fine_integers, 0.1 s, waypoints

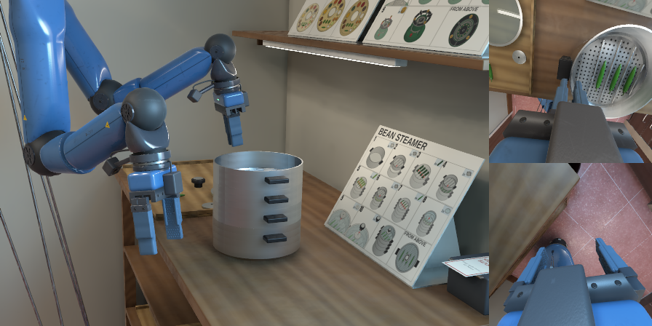R 251 -515 171, 9 -15 -98, -60 -80 7, 94. L 530 -55 243, 18 0 -98, 1 -100 0, 15. Base. Camera 39 -1585 559, 31 92 -23, 95 -32 1
25100,-51532,17092,28635,-9481,1962,9400,52956,-5454,24285,31259,193,2781,1486,0,0,0

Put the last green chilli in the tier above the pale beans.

25096,-51510,17078,28628,-9480,1964,9400,51744,-312,22456,31322,196,2764,1486,-6,3,-3
